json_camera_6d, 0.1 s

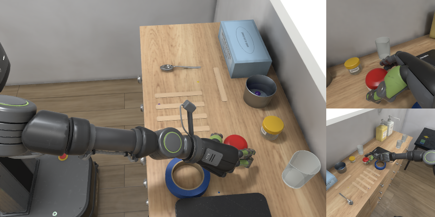R 180 96 738, 47 -10 88, 80 48 -37, 72, tips 16 6 113, 26 94 112, 6 94 114, -12 46 64, -26 44 58. Camera 698, 0 -61 -79
{"arm": {"position": [0.180, 0.096, 0.738], "rotation": [0.386, -0.872, -0.301, 0.795, 0.480, -0.371], "gripper": 0.072, "thumb": [0.016, 0.006, 0.113], "index": [0.026, 0.094, 0.112], "middle": [0.006, 0.094, 0.114], "ring": [-0.012, 0.046, 0.064], "little": [-0.026, 0.044, 0.058]}}

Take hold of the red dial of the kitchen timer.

{"arm": {"position": [0.184, 0.096, 0.744], "rotation": [0.385, -0.872, -0.304, 0.793, 0.481, -0.375], "gripper": 0.063, "thumb": [0.016, 0.015, 0.113], "index": [0.026, 0.092, 0.112], "middle": [0.006, 0.089, 0.114], "ring": [-0.012, 0.046, 0.062], "little": [-0.026, 0.044, 0.057]}}
